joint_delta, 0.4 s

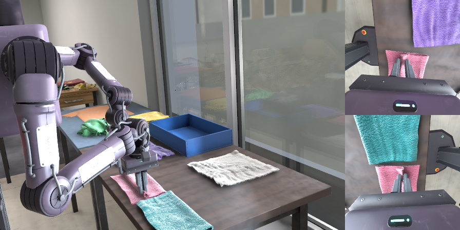R joints -7 4 -31 110 -1 -101 -57, 355 -49 31, 0 0 -100, -100 0 0, 5. L joints 85 38 -120 113 -60 -16 71, 357 148 32, 0 0 -100, 100 -1 0, 13. Torso joints 787. Base. Camera 6 -1051 544, 42 87 -25, 89 -45 -8

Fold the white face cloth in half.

R485512489526501493511535 L501511499527494488514529 T501 B500500500
